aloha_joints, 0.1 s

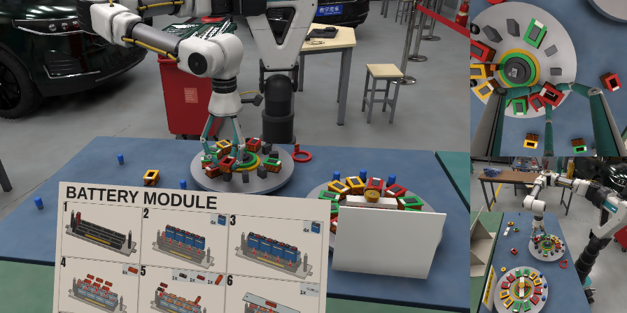R joints 94 52 -106 112 -94 77 -95, 434 -172 81, 0 0 -100, 91 -40 0, 34, tips 0 -22 199, 21 12 199, -21 13 199. Torso joints 382. Base. Camera 1269 -119 573, -87 -4 -49, -2 100 -4
[1.648, 0.902, -1.845, 1.958, -1.637, 1.349, -1.666, 0.20, 0.000, -0.022, 0.199, 0.021, 0.012, 0.199, -0.021, 0.013, 0.199, 0.382, 0.000, 0.000, 0.000]

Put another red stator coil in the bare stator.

[1.648, 0.905, -1.845, 1.959, -1.638, 1.348, -1.667, 0.11, 0.000, -0.020, 0.198, 0.010, 0.010, 0.196, -0.010, 0.010, 0.196, 0.382, 0.000, 0.000, 0.000]
